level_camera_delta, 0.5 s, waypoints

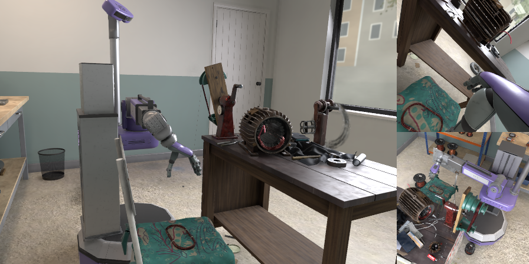R -48 385 1106, 3 99 -10, 94 1 35, 93, tips 15 -10 122, 21 103 119, 4 105 123, -13 105 119, -28 101 98. Camera 1130, 1 19 98, 100 -3 0

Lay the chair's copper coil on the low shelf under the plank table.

R501624501
